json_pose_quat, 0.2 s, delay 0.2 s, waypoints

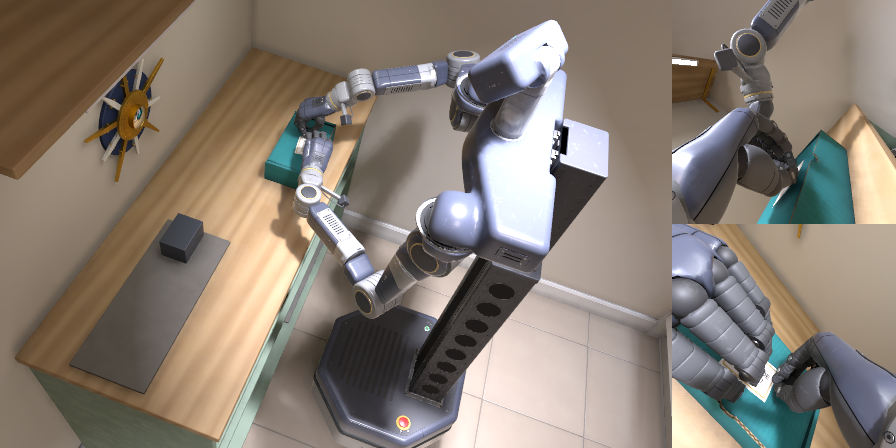R 499 -285 85, 7 -5 -100, 96 27 6, 0, tips 14 41 123, 22 50 125, 4 52 124, -12 51 122, -28 53 110. L 443 -224 101, 33 -74 -59, 10 65 -76, 20, tips 15 -29 124, 20 -64 125, 4 -64 125, -12 -65 122, -28 -67 109. Base. Camera 192 903 1234, 8 -62 -78, -94 -31 14
{"right": {"position": [0.499, -0.285, 0.085], "rotation": [0.045, 0.604, 0.796, 0.001], "gripper": 0.000, "thumb": [0.014, 0.041, 0.123], "index": [0.022, 0.050, 0.125], "middle": [0.004, 0.052, 0.124], "ring": [-0.012, 0.051, 0.122], "little": [-0.028, 0.053, 0.110]}, "left": {"position": [0.443, -0.224, 0.101], "rotation": [0.173, -0.027, 0.890, -0.420], "gripper": 0.020, "thumb": [0.015, -0.029, 0.124], "index": [0.020, -0.064, 0.125], "middle": [0.004, -0.064, 0.125], "ring": [-0.012, -0.065, 0.122], "little": [-0.028, -0.067, 0.109]}, "base": [0.000, 0.000, 0.000]}

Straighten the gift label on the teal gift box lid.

{"right": {"position": [0.498, -0.286, 0.082], "rotation": [0.043, 0.608, 0.793, 0.002], "thumb": [0.015, 0.044, 0.122], "index": [0.021, 0.049, 0.125], "middle": [0.004, 0.053, 0.124], "little": [-0.027, 0.053, 0.110]}, "left": {"position": [0.445, -0.226, 0.097], "rotation": [0.174, -0.028, 0.890, -0.420], "thumb": [0.015, -0.030, 0.124], "little": [-0.027, -0.067, 0.109]}}
